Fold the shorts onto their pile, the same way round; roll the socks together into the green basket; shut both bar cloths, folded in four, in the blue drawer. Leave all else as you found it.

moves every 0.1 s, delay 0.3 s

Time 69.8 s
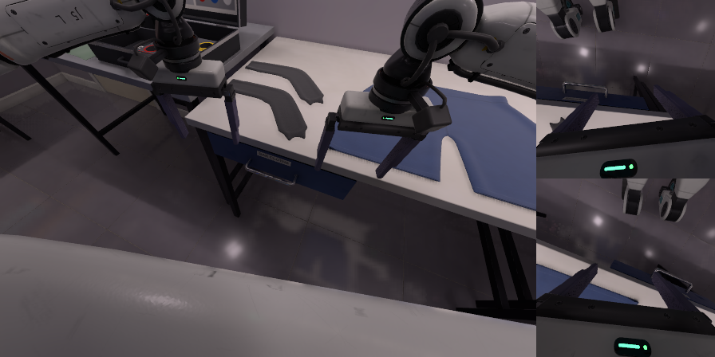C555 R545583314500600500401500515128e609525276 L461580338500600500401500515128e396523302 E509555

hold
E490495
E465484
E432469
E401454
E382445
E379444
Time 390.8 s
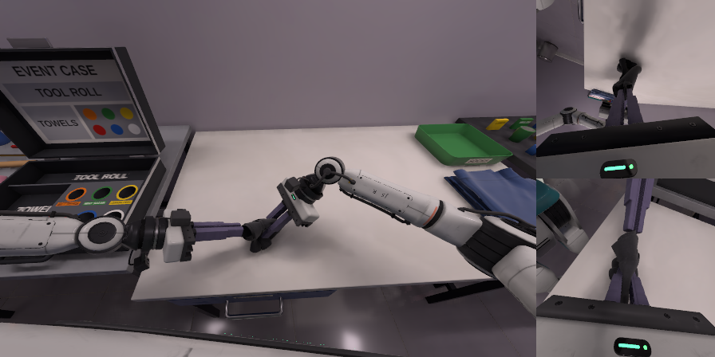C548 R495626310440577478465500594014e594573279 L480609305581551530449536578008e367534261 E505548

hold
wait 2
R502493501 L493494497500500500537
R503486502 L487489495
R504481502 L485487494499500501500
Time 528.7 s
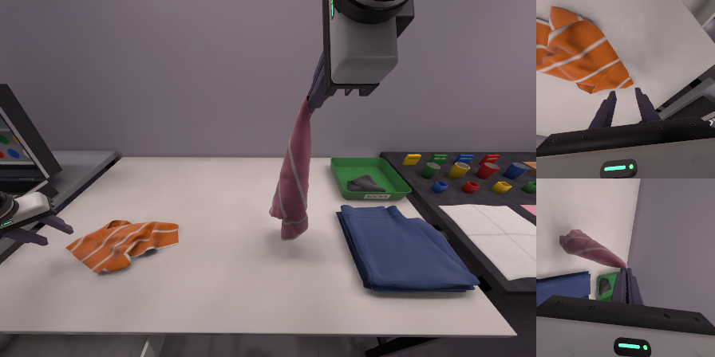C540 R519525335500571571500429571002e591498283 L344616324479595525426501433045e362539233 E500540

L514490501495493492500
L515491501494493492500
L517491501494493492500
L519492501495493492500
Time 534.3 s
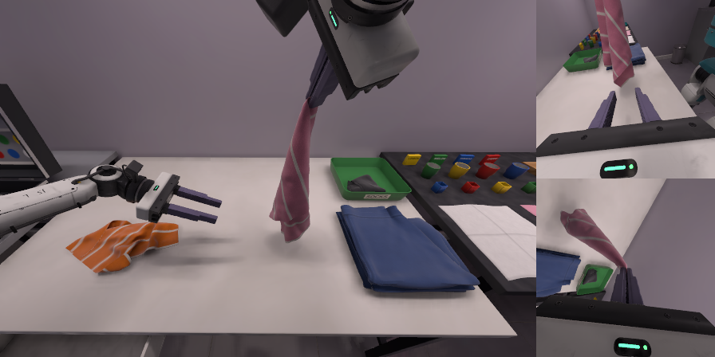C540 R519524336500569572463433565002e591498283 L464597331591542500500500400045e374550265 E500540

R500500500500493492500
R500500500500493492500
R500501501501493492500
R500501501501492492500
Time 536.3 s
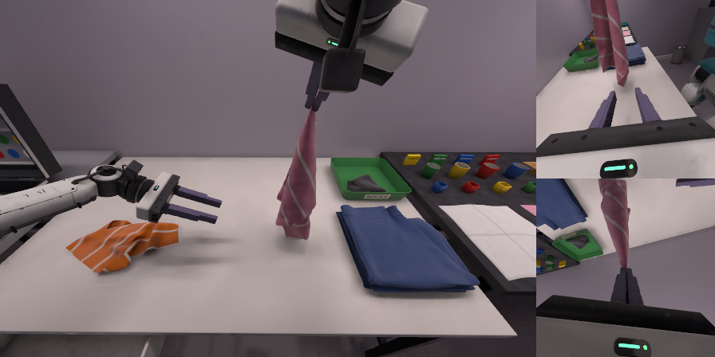C540 R520526337506569572408476530002e589496283 L464597331591542500500500400045e374550265 E500540

R500503500500495494500
R500502500499496494500
R500503501499496494500
R499503501499495494500
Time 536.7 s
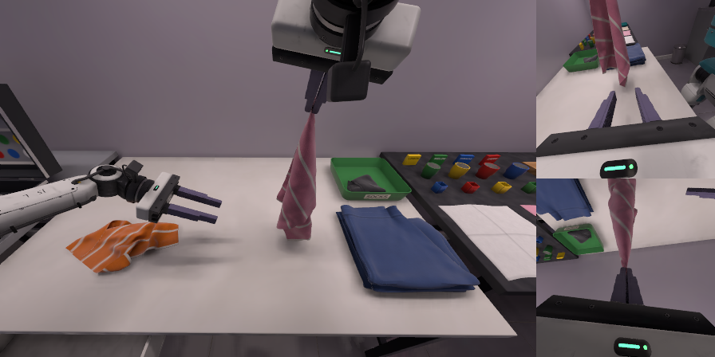C540 R520528337508569572404487524002e588496283 L464597331591542500500500400045e374550265 E500540

R500503500499495494500
R500502500500496494500
R500501500
hold
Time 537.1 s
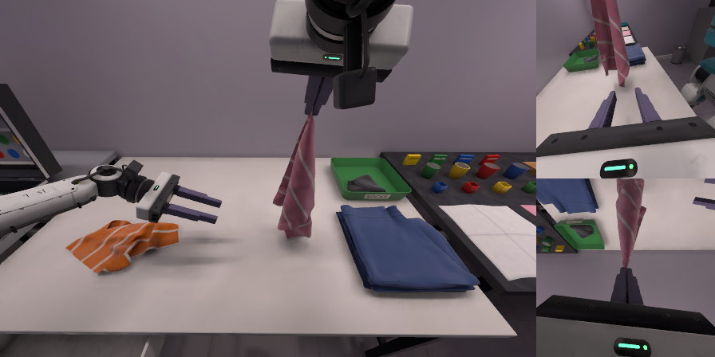C540 R520529338509570571402496517002e587496283 L464597331591542500500500400045e374550265 E500540

hold
hold
hold
hold
hold
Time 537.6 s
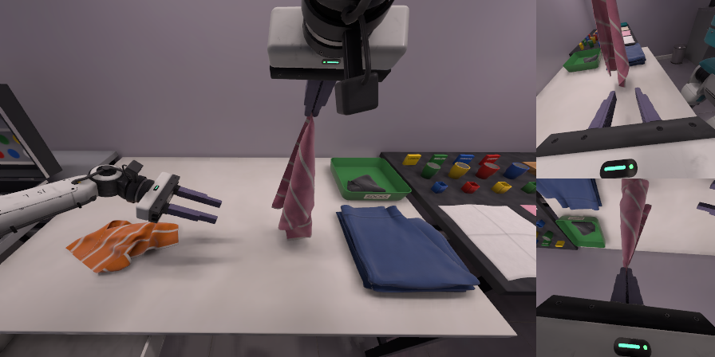C540 R520530338510569572401500514002e586495284 L464597331591542500500500400045e374550265 E500540

hold
hold
hold
hold
hold
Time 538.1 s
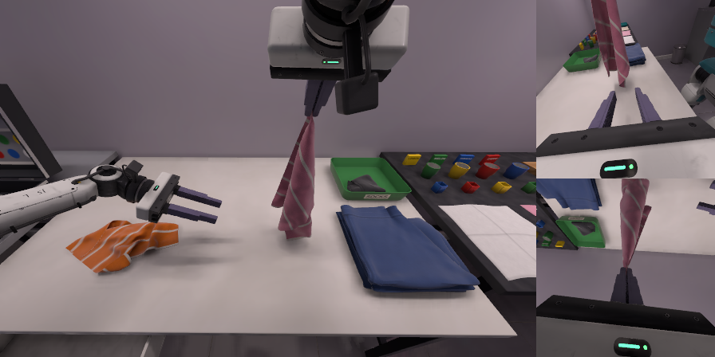C540 R520530338510569572401500515002e586495284 L464597331591542500500500400045e374550265 E500540

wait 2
L506500506500500499495e504499506
L512500511e508500512
L516500513500500498500e510504513
L516501513500499497500e511506514
L517502513500499497500
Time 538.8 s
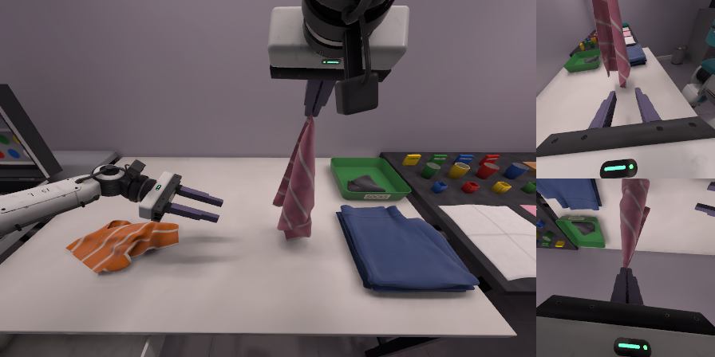C540 R520530338510569572401500515002e587495284 L467597333591541499499500400041e375550268 E500540

L519502513500500497500
L521502513500500497500
L522503513500500497500
L522503511500499497500
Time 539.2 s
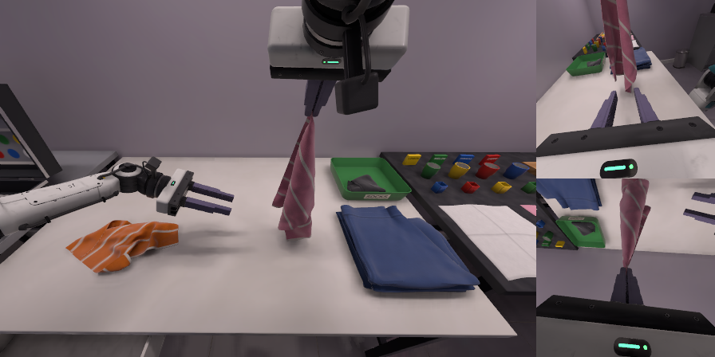C540 R520529338510569572401500515002e587495284 L474598338593537500500500400040e379552272 E500540

L522503509500499497500
L521503508
L520504508501500499500
L519505506501500499500
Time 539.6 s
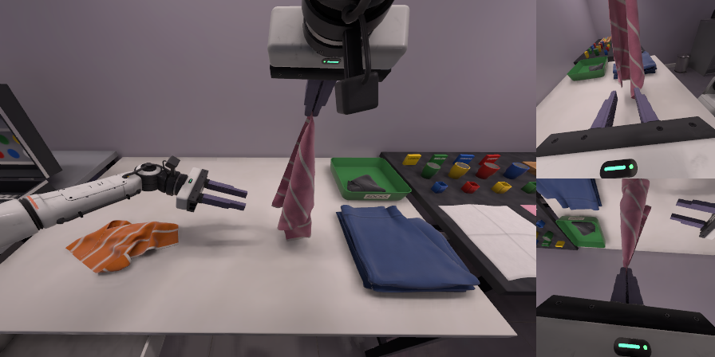C540 R520529338510569572401500515002e586495284 L484599344595533500500499400040e388557280 E500540

L519506505
L518507504
L516506503
L509504501
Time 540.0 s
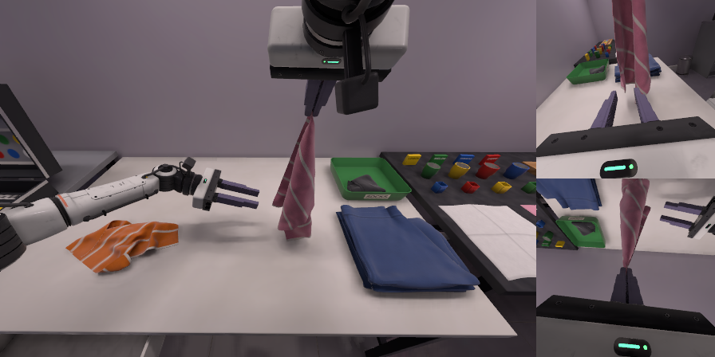C540 R520529338510569572401500515002e586495283 L492601346595531500500500400040e392559283 E500540

L502501501
hold
hold
L505502500
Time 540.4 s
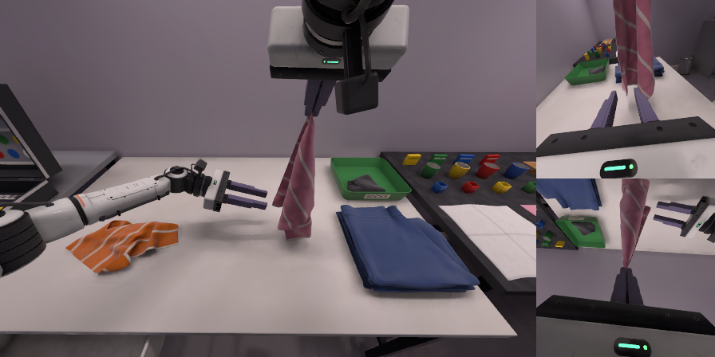C540 R520530338510569572401500515002e586495283 L497603347595531500500500400040e397561285 E500540

L509503500
L512504499
L513505500e508500505
L514506500
L513505500
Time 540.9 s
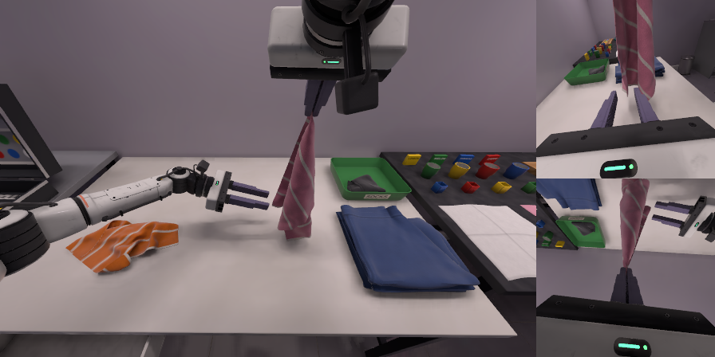C540 R520529338510569572401500515002e587495284 L499604348595531500500500400040e398561286 E500540

L512505499
L510504500
L506502501
hold
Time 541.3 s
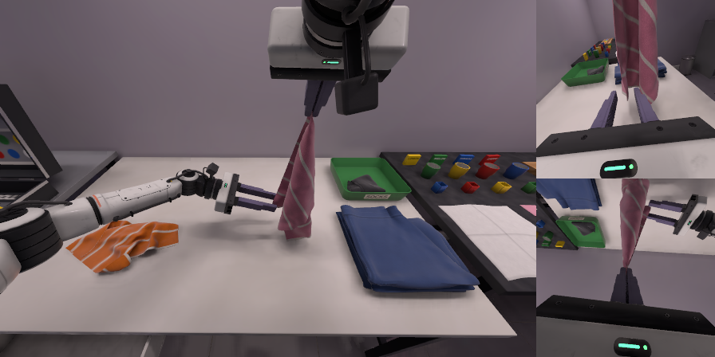C540 R520530338510569572401500515002e586495284 L505606348595531500500500400040e401562288 E500540

hold
hold
L500500499499500499460
hold
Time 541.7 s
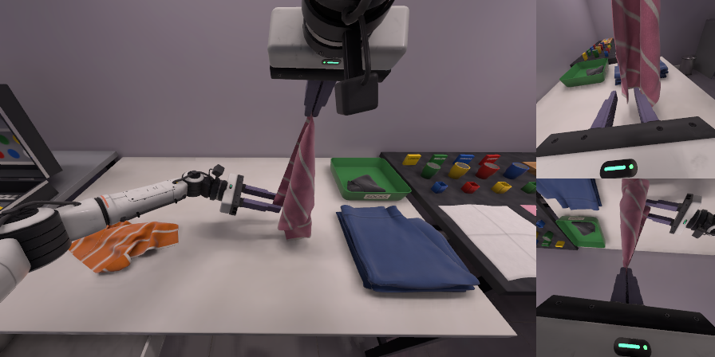C540 R520530338510569572401500515002e587495284 L508607348595531500500500400040e403563289 E500540

L500500500500500500500
hold
L500500500
hold
hold
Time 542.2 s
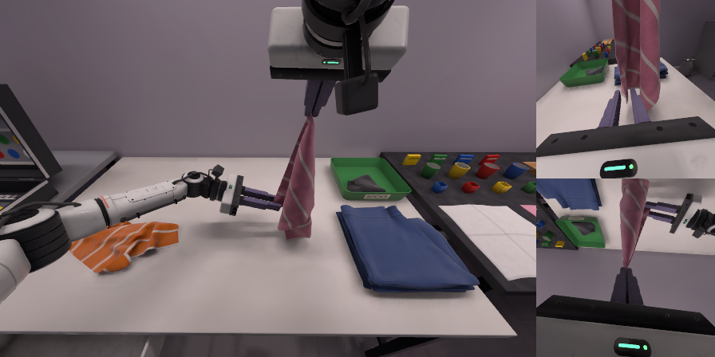C540 R520530338510569572401500515002e587495284 L508607347595531500500499400012e403563289 E500540

hold
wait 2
R501501504499498500500 L493499505502499504500
R502502508499496500500 L485497509504498507500
R502502510500496501500 L482494510504497508500
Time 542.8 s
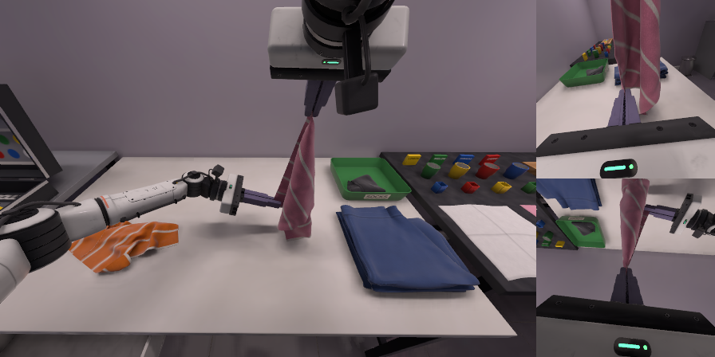C540 R520530338510569572401500515002e587495284 L508607347595531500500500400002e403563289 E500540

R502502510500496501500 L482494510504497509500
R502502510500496501500 L482494510504497509500
R502502511500496501500 L481493511505497509500
R502503511499496501500 L480492511505497509500
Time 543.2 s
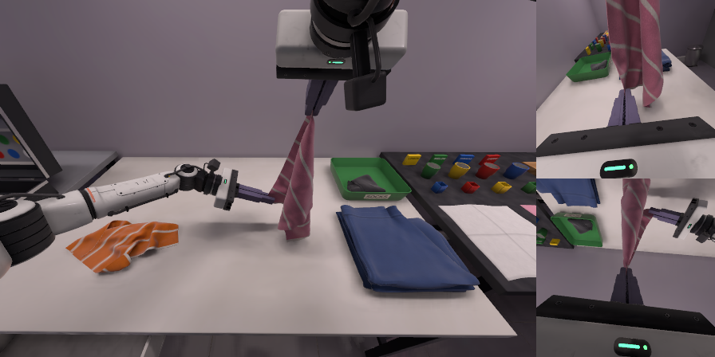C540 R520530341506570571400499510002e589497284 L502605351592540505503505400002e400558288 E500540

R502503511499495501500 L479490511504496509500
R502502511500495501500 L478489510504496509500
R502502512500495502500 L478487510505497510500e492473497
R502503513500495502500e508507499 L477486511505497510500e493472496
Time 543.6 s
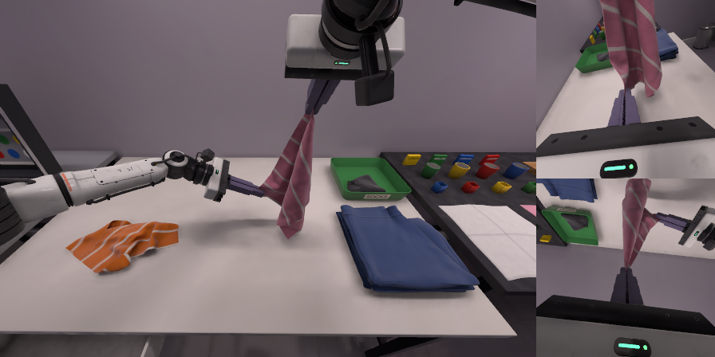C540 R521532347500571571400498502002e593501284 L492602356584553514508513401002e394547287 E500540

R503503513500495501500 L476485511505497510500e493474494
R503502513500495501500 L476483510505497510500e494475494
R502504513499495502500 L476482510505496510500e495476494
R503503514499494502500 L477480510505496510500e496474493
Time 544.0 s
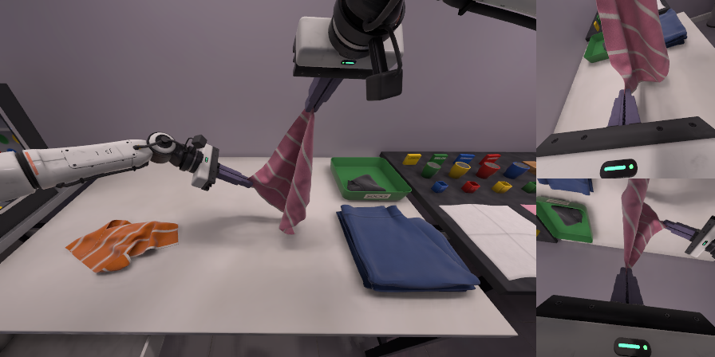C540 R522532351494571570400495496002e596504284 L483596360576562521510521403002e392538286 E500540

R503503514500494501500 L478479510505497510500e497474492
R503503514500494501500 L479477509505497510500
R503503514499494502500 L479476509505496510500
R503503514499495502500 L480475510505496510500
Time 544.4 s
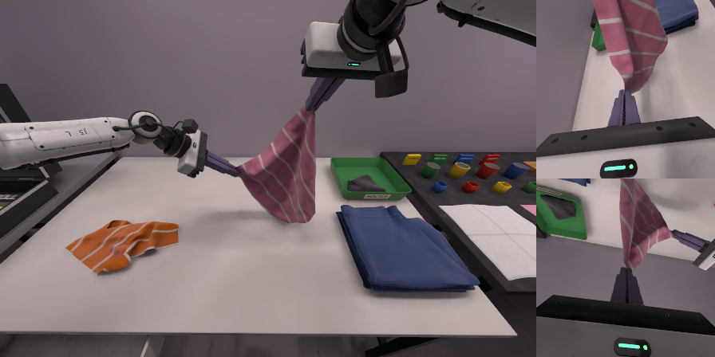C540 R524534357486572569401493487002e599507284 L473588365564571530511530405002e389527283 E500540

R503503514500495502500 L482475510505497510500
R502503514500494501500 L484474509505497510500
R502503514500494501500 L485474509505496510500
R502503513500495502500 L486473509505496510500
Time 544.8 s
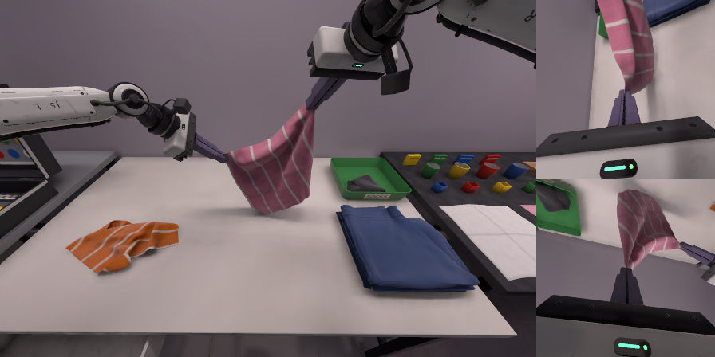C540 R525536365478572566403491478002e601512285 L463576369550577539511540409002e389515280 E500540

R503503513499495502500 L488474509505496510500e510477496
R503502513499495501500 L490474509505496510500e512477496
R503502512500495501500 L491474509505497510500e513480497
R502503511500496501500 L492475509505497509500
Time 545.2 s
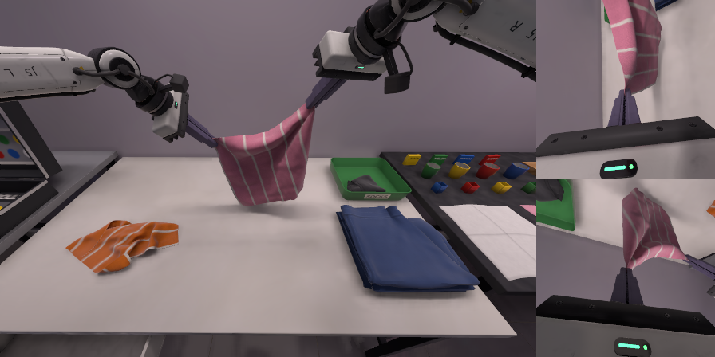C540 R526537371471572563405488470002e602515286 L457564373535580548509548413002e393506278 E500540

R502502511500496501500 L494476509505496509500
R502503511500495501500 L496478509505497509500
R503503511500496501500 L497480509505497509500
R502502510500496501500 L497481509505496509500
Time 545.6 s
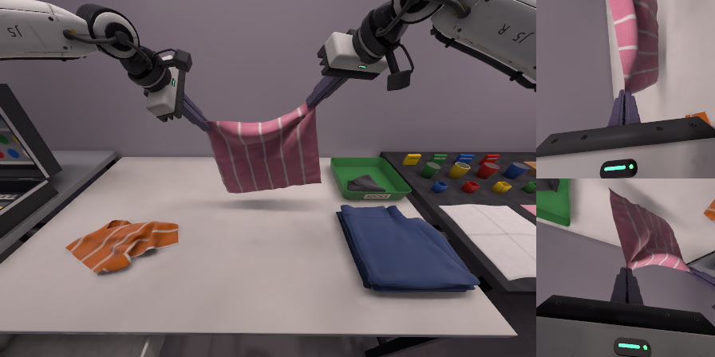C540 R527538376466572560408487463002e601517287 L453553377521581555506555417002e398497277 E500540

R501502510500496501500 L497481508505497509500
R502502510499496501500 L498481508505497509500e513494504
R502502509499497501500 L499483508504497508500
R501502505500498501500 L500491505
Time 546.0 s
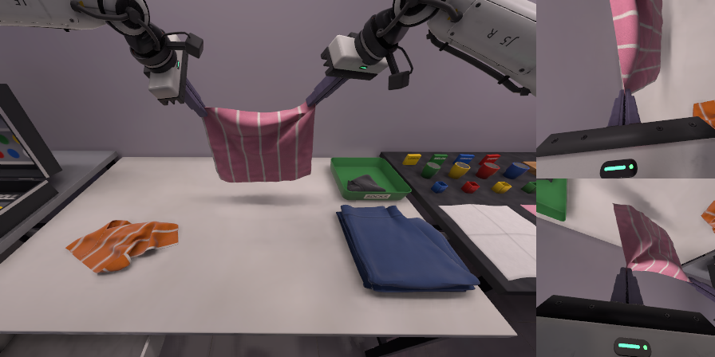C540 R528539380461572558410485458002e600519288 L452545380509579561503561421002e404493277 E500540

hold
R500499500 L500500500501500500500
hold
L500500500
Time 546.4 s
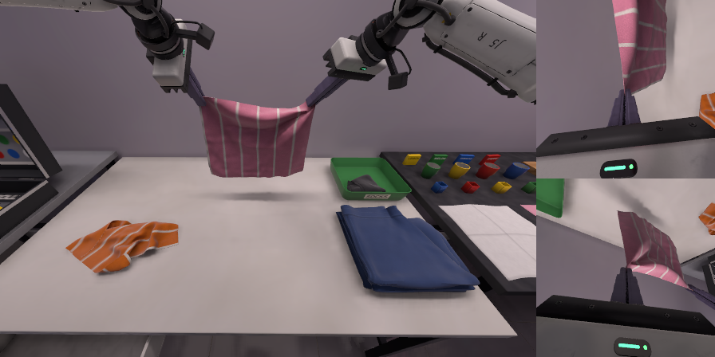C540 R528540383458572556413484454002e598521289 L452540383500577564500564423002e408491278 E500540

hold
hold
hold
hold
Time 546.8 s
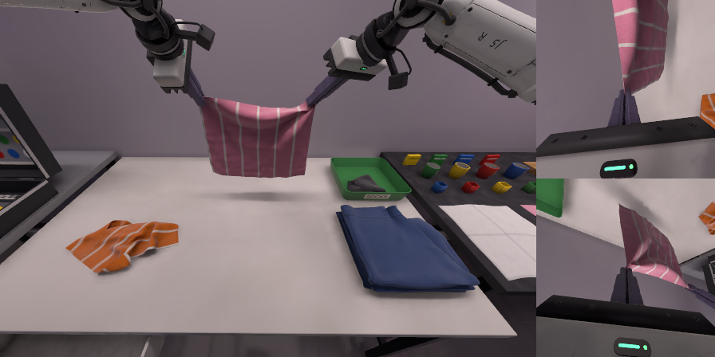C540 R528540383458571556412484454002e598520289 L452540383500576565500565424002e408491278 E500540

hold
hold
hold
hold
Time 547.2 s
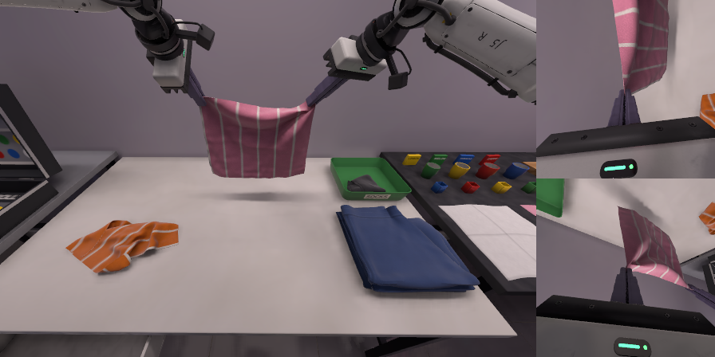C540 R528540383458571556412484454002e598520289 L452540383500576565500565424002e408491278 E500540

hold
hold
hold
hold
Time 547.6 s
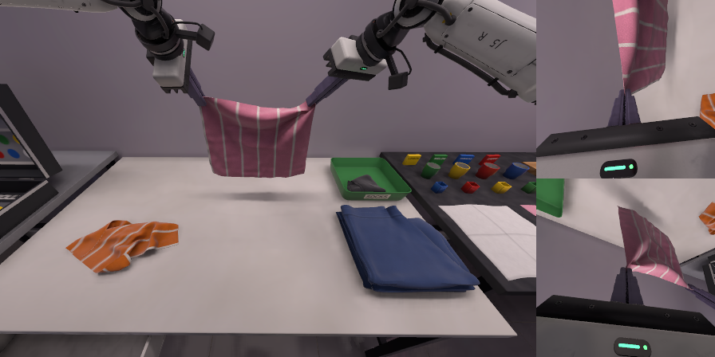C540 R528540383458571556412484454002e598520289 L452540383500576565500565424002e408491278 E500540

hold
hold
hold
hold
hold
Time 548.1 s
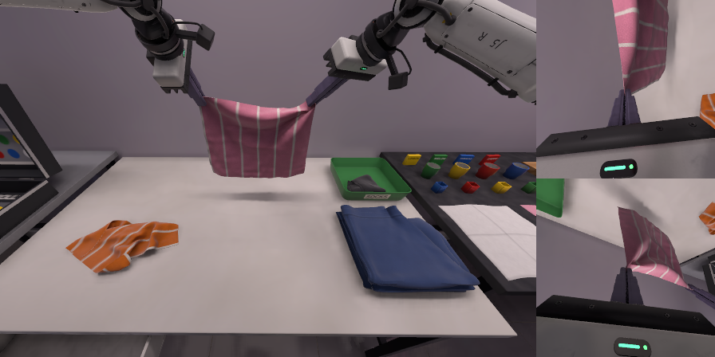C540 R528540383458571556412484455002e598520289 L452540383500576565500565424002e408491278 E500540

hold
hold
hold
hold
hold
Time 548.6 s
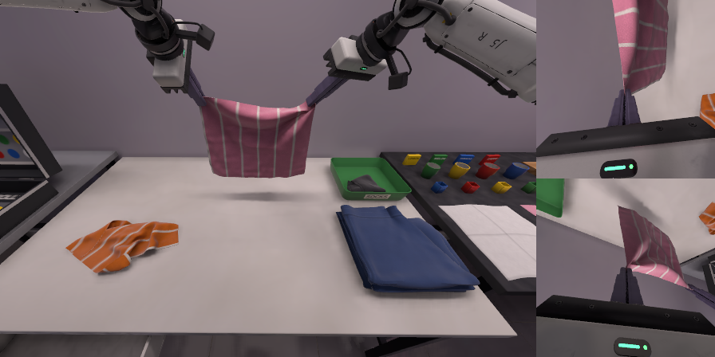C540 R528540383458571556412484455002e598520289 L452540383500576565500565424002e408491278 E500540

R501507506500501500500 L499508506500501500500
R502515512500501501500 L497515512500501499500
R502519514501501501500 L497518514501501498500
R503518511501502501500 L497518511501502498500
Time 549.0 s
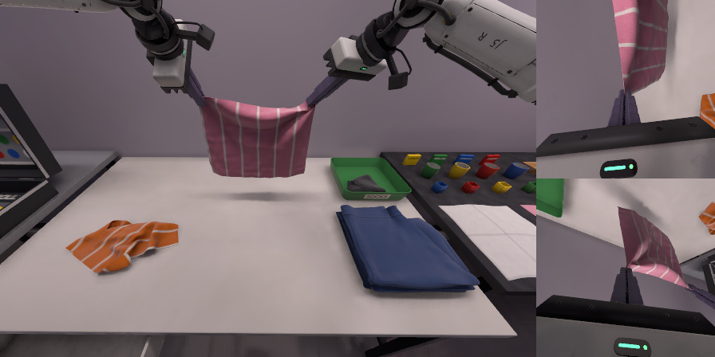C540 R528540383458571556412484455002e598520289 L452540383500576565500565424002e408491278 E500540

R502516507501502502500 L497517508502502499500
R502517506501502502500 L498516506502501498500
R502518505501502501500 L499517505501501498500
R501518503501502501500 L498518504500502498500
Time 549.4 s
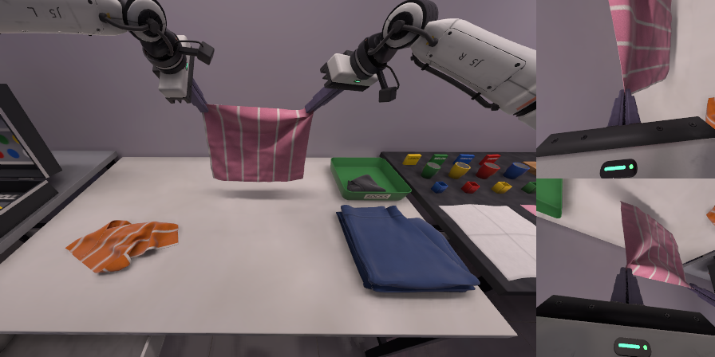C540 R529547388458571557412483456002e598524291 L451547388503576565500565424002e407495281 E500540

R501518501501502502500 L498518502
R501518500 L499518499501501499500
R501518497498501501500 L500517496500501499500
R501518493497501501500 L500518493498501500500e493510502
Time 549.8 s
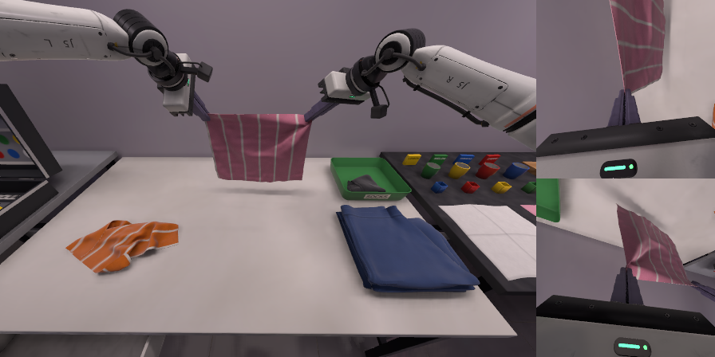C540 R530555390458569559411481459002e599528290 L450555390507575566500566425002e405499282 E500540

R500518488496502501500 L499519489496500500500e492510501
R500518485496502501500 L499518486496500500500
R500518483496501501500 L499517484497500500500
R501518483495501501500 L500517483497500500500
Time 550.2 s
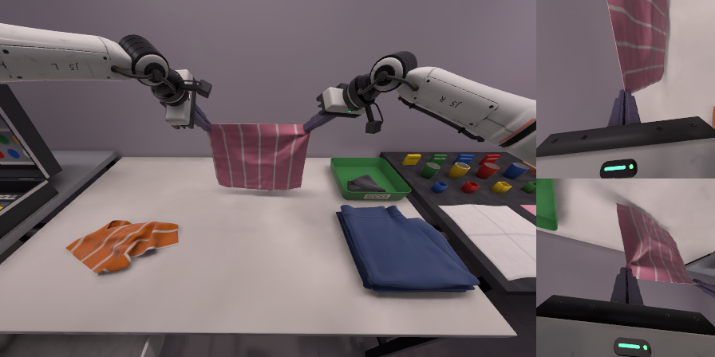C540 R530564388458569559410478461002e603533289 L450564388509576564499564424002e401504283 E500540

R501516484495501500500 L500517483496500500500
R500516483495501500500 L500517483495500500500
R500517482495501501500e508500494 L500517481496500500500
R500517481495501501500e508501493 L499516480496500500500e490508497
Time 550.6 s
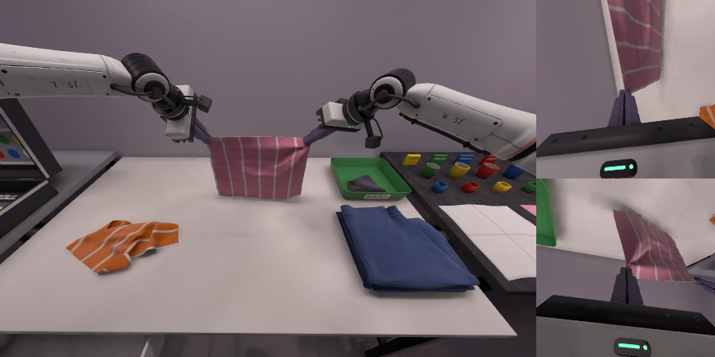C540 R530572381458572555410474465002e606535287 L450571381509579560499561421002e398505282 E500540

R500515479495501501500 L499516480496500500500e489511497
R500516478495501500500 L499517479495500500500
R501516479495501500500 L500515479495500500500
R501516478495501501500 L500515478495500501500
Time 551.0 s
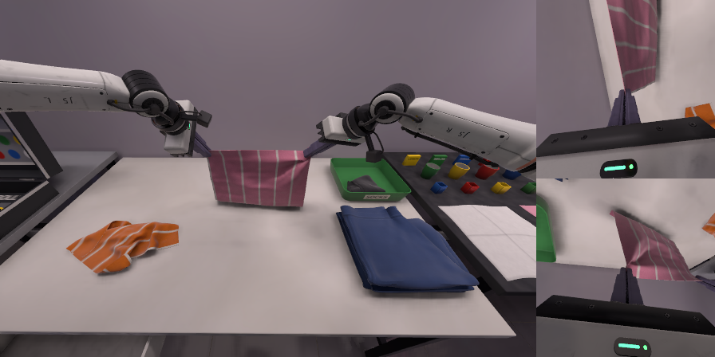C540 R530578374458575551410472468002e609536285 L450578374509582556500556417002e395506281 E500540

R500515478495501501500 L499516477496500501500
R500516478495501501500 L499516477496500500500
R500516478495501501500 L499516478495500500500
R500516478495501500500 L500516478495500500500
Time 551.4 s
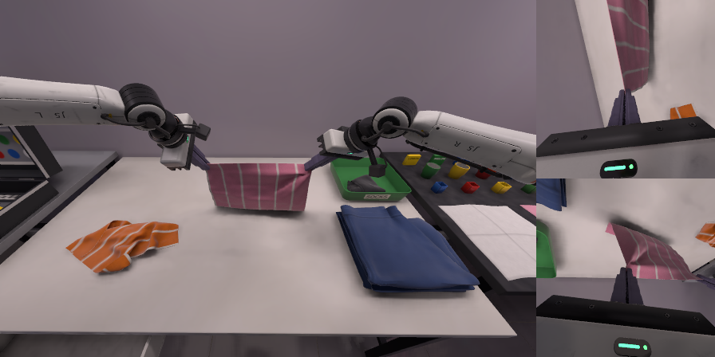C540 R530586363458579546409468472002e613538280 L450586363508586550499550413002e392508278 E500540

R501516478494501500500 L500516478495500500500e491513498
R500515478494501501500 L499516477495500500500
R500515478495501501500 L499516478496500500500
R501515478495502500500 L500515478496500500500
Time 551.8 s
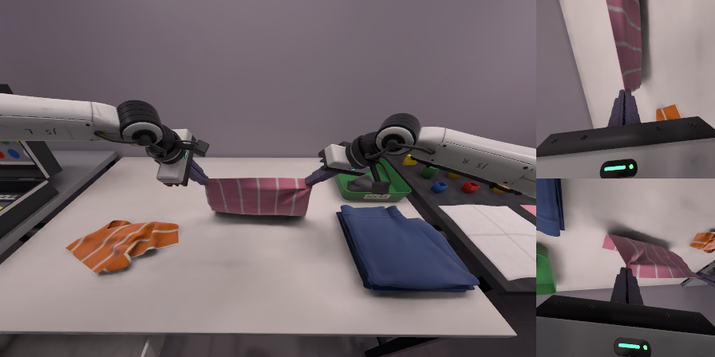C540 R530592354458581541409466476002e616540278 L449592355509589545499545411002e389510277 E500540

R500515478495502500500 L500514478495500500500
R500514478495501500500 L499514478495500500500
R500514478495501500500 L499515478495500500500
R500514478495501500500 L500514478496500500500
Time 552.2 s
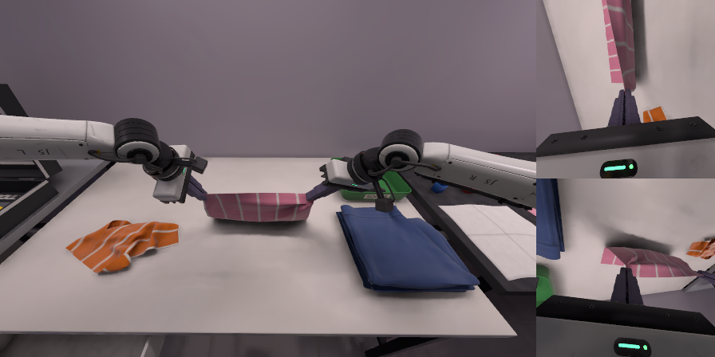C540 R530599345458584536409463480002e618542275 L449599345509591540500540408002e386514276 E500540

R501513479496501501500 L500513479496500500500
R501513479496501501500e505500494 L499513479496500500500e495510498
R500512480496501500500 L500512479496500501500e494511498
R500511480496500500500 L499511480496500500500e495507497
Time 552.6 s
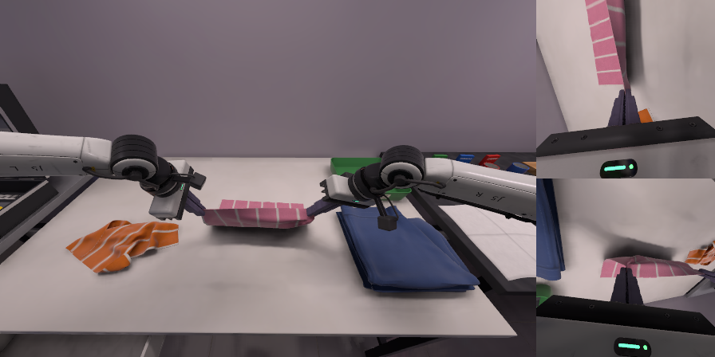C540 R530606334458586530409461485002e621544272 L449606334509594533500533406002e383517274 E500540

R500512480496500500500 L499511481496500500500
R500511480496500500500 L500511480496500500500
R500510481497500500500 L500511480497500500500
R501510481497500500500 L500510481497500500500
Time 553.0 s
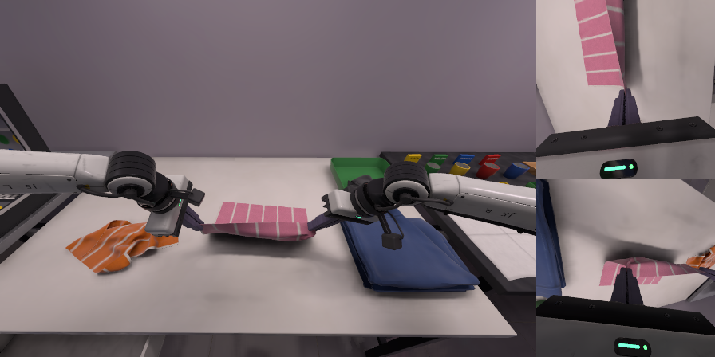C540 R530610326458587526409460488002e622544270 L449610326509595528500529404002e381520273 E500540

R500510481497500500500 L499509481497500500500
R500509482497500500500 L499509481497500500500
R500509482497500499500 L500509482497500500500e495512497
R500509482497500499500 L500509483497500501500e496512499
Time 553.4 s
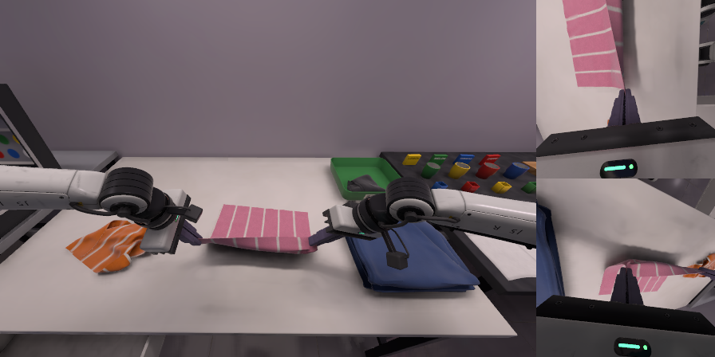C540 R530615317458588522409459490002e624546267 L449615318509597524500524403002e380522272 E500540

R501508483497500500500 L499509483497500500500
R501507483497500500500 L499508483497500500500
R500508483497500500500 L500508482497500500500
R500508483 L500508482497500500500
